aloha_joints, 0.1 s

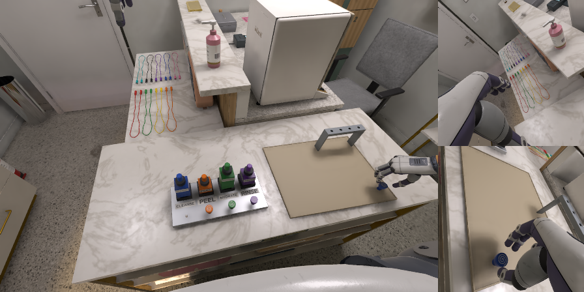R joints 22 80 -60 41 153 -70 -116, 335 -688 61, 0 -1 -100, 64 76 0, 37, tips 15 21 125, 24 73 126, 6 73 125, -10 40 66, -22 39 59. L joints 106 20 -65 78 66 -102 51, 619 81 560, 0 0 -100, -100 0 0, 96, tips 15 12 123, 21 -106 124, 4 -106 125, -13 -107 122, -28 -104 102. Torso joints 801. Base. Camera 124 -15 688, 62 -13 -77, -20 -98 0
[1.847, 0.357, -1.128, 1.362, 1.160, -1.782, 0.884, 1.00, 0.015, 0.012, 0.123, 0.021, -0.106, 0.124, 0.004, -0.106, 0.125, -0.013, -0.107, 0.122, -0.028, -0.104, 0.102, 0.385, 1.395, -1.039, 0.721, 2.663, -1.221, -2.020, 0.38, 0.015, 0.021, 0.125, 0.024, 0.073, 0.126, 0.006, 0.073, 0.125, -0.010, 0.040, 0.066, -0.022, 0.039, 0.059, 0.801, 0.000, 0.000, 0.000]

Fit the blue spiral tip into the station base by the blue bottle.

[1.847, 0.358, -1.127, 1.363, 1.161, -1.782, 0.884, 1.00, 0.015, 0.012, 0.123, 0.021, -0.106, 0.124, 0.004, -0.106, 0.125, -0.013, -0.107, 0.122, -0.028, -0.104, 0.102, 0.381, 1.376, -1.037, 0.700, 2.661, -1.222, -2.032, 0.36, 0.015, 0.024, 0.125, 0.024, 0.070, 0.125, 0.006, 0.070, 0.125, -0.010, 0.040, 0.066, -0.021, 0.039, 0.059, 0.801, 0.000, 0.000, 0.000]
